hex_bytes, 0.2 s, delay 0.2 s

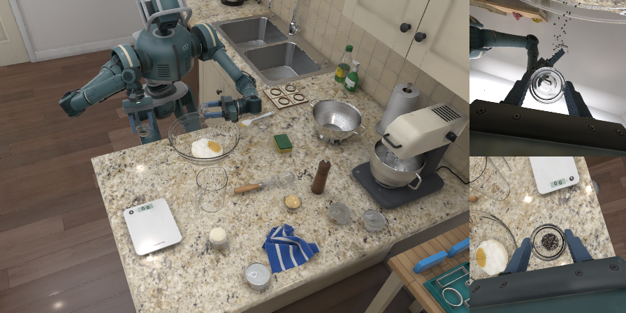R -307 1014 1154, 18 86 -47, -93 -1 -37, 57. L -68 994 1261, -98 1 -21, 21 -1 -98, 57. Base. Camera 1240, 4 70 71, 100 -5 0

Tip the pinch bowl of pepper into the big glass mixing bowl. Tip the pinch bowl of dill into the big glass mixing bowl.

8008008008008008009157FB7FD8058057E47FD913800800800
